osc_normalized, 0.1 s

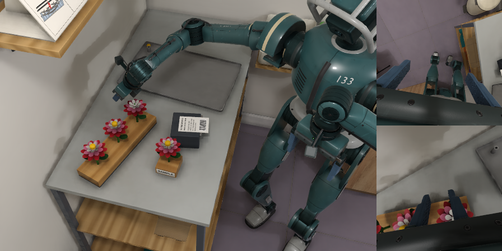R 491 -569 186, 13 -55 -82, -97 -24 0, 36. L 390 147 400, 0 0 -100, 0 -100 0, 110. Base. Camera 997 346 1197, -44 -47 -76, -73 68 0

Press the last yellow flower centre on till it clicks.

[-0.113, -0.098, -0.005, 0.001, 0.004, -0.017, 0.35, 0.000, 0.000, 0.000, 0.000, 0.000, 0.000, -1.00, 0.000, 0.000, 0.000]
